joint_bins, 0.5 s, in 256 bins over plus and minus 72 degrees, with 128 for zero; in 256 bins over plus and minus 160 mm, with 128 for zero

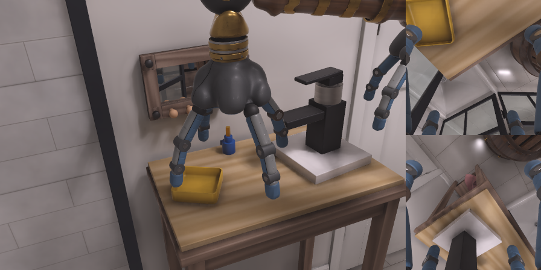R joints 40 42 -100 110 42 -98 -19, 496 -14 167, 0 0 -100, 0 100 0, 195, tips 0 -110 179, 109 0 179, 0 109 179, -109 0 179. L joints -46 42 96 106 -42 -98 30, 554 403 164, 0 0 -100, 0 -100 0, 195, tips 0 110 179, 110 0 179, 0 -110 179, -110 0 179. Torso joints 541. Base. Camera 111 678 485, 79 -39 -46, -48 -88 -7

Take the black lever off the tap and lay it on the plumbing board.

127 128 128 128 128 128 128 255 128 128 128 128 128 128 128 128 128 128 128 128 129 128 128 127 128 128 128 255 128 128 128 128 128 128 128 128 128 128 128 128 128 128 45 128
